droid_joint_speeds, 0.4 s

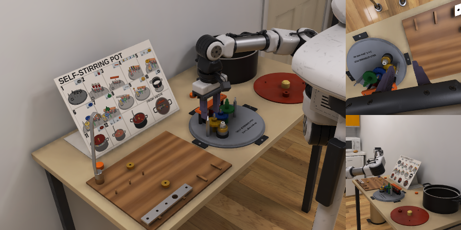R joints 49 101 -70 126 111 -99 78, 586 97 149, 0 0 -100, -5 100 0, 44. Torso joints 541. Base. Camera -193 831 835, 67 -50 -54, -63 -78 -6

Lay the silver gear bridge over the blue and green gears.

[-0.41, 0.03, 0.00, 0.02, 0.02, 0.03, -0.30, 0.60, -0.002, 0.000, 0.000, 0.000]
